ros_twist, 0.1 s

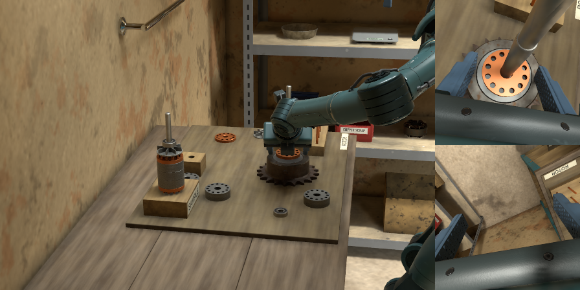R 290 -202 1194, 0 0 -100, 0 100 0, 110. L 415 252 900, 26 -68 -68, -94 -35 0, 74. Base. Camera -180 1789 1579, 42 -82 -38, -89 -45 -2

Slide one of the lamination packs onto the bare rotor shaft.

right_twist: {linear: {x: 0.000, y: 0.000, z: 0.000}, angular: {x: 0.00, y: 0.00, z: 0.00}}
right_gripper: {position: 0.110}
left_twist: {linear: {x: -0.008, y: 0.022, z: 0.019}, angular: {x: 0.00, y: 0.00, z: 0.00}}
left_gripper: {position: 0.074}
cmd_vel: {linear: {x: 0.000, y: 0.000}, angular: {z: 0.00}}
